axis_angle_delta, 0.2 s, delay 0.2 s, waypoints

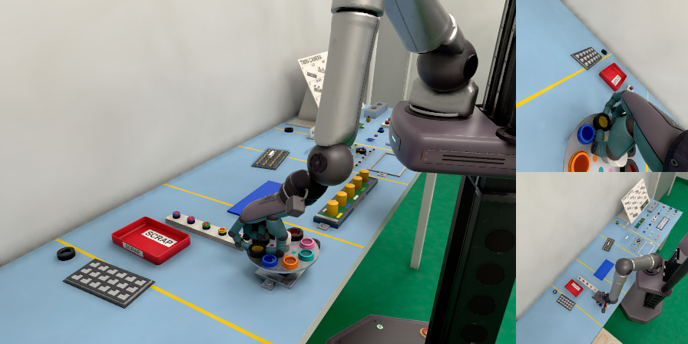R 407 302 50, 5 -1 -100, 98 -17 5, 18, tips 16 24 105, 18 69 107, 6 45 65, -10 42 57, -22 42 52. Base. Camera 278 955 517, 18 -90 -41, -98 -19 0

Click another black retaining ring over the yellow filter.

position: 0.0 0.1 0.9; rotation: -0.38 0.87 0.33 0.5; gripper: 0.3; thumb: 0.4 2.8 -1.2; index: 0.5 -2.8 -1.5; middle: 0.0 0.0 -0.2; ring: 0.0 0.0 0.0; little: 0.1 -0.1 0.0
base: 0.0 0.0 0.0
